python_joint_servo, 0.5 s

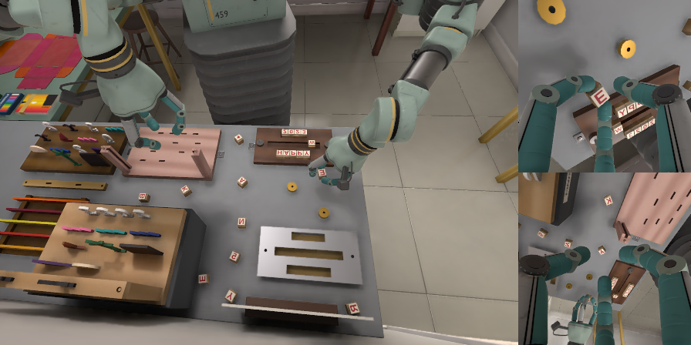R joints 109 40 -90 101 -116 123 45, 480 -200 281, 0 0 -100, -90 43 0, 38, tips 0 -27 146, 24 13 147, -23 13 147. L joints 90 36 -106 85 -87 75 -69, 525 135 69, -13 -38 -92, 4 -93 37, 26, tips 0 20 146, 18 -11 147, -19 -11 147. Torso joints 346. Base. Camera 812 -41 640, -49 3 -87, 18 98 -7
right.servo_j([1.904, 0.703, -1.571, 1.768, -2.021, 2.140, 0.787])
right.gripper.move(0.038)
right.move_thumb(0.000, -0.027, 0.146)
right.move_index(0.024, 0.013, 0.147)
right.move_middle(-0.023, 0.013, 0.147)
left.servo_j([1.574, 0.625, -1.845, 1.487, -1.523, 1.315, -1.204])
left.gripper.move(0.026)
left.move_thumb(0.000, 0.020, 0.146)
left.move_index(0.018, -0.011, 0.147)
left.move_middle(-0.019, -0.011, 0.147)
torso.move(0.346)
base.move(0.000, 0.000, 0.000)

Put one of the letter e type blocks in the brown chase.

right.move_index(0.023, 0.014, 0.147)
right.move_middle(-0.024, 0.014, 0.147)
left.servo_j([1.696, 0.478, -1.961, 1.720, -1.772, 1.395, 0.076])
left.gripper.move(0.022)
left.move_index(0.015, -0.010, 0.145)
left.move_middle(-0.015, -0.010, 0.145)
